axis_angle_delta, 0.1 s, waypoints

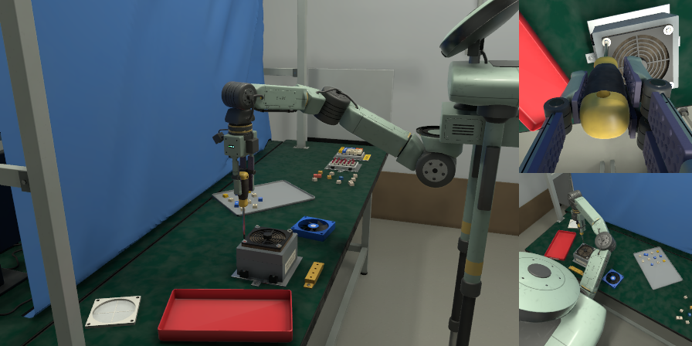R 721 324 270, 0 0 -100, -22 -98 0, 30. Base. Camera 257 1463 712, 32 -89 -31, -94 -33 -2

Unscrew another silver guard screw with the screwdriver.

position: -0.1 0.0 -0.7; rotation: -0.03 0.00 1.00 0.8; gripper: 2.1
base: 0.0 0.0 0.0
